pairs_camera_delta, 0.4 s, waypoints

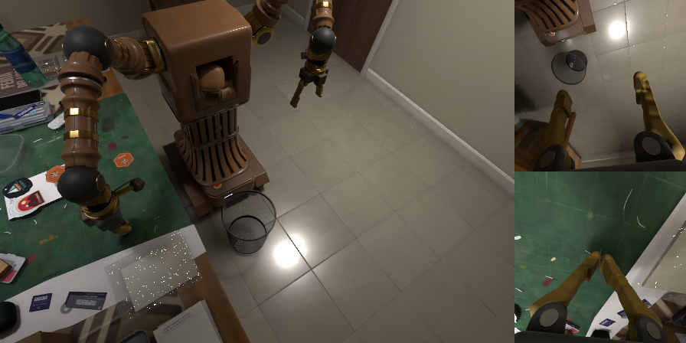R -338 140 662, -6 55 83, 52 73 -45, 1. L 176 -261 933, -6 55 83, 85 -41 33, 100. Camera 1428, 6 -55 -83

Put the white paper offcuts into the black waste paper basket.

R: position x=+2 y=-20 z=-30 rotation rx=-0.1 ry=-0.1 rz=-0.2 grip=+4 | L: position x=+0 y=+0 z=+0 rotation rx=-0.1 ry=+0.0 rz=+0.0
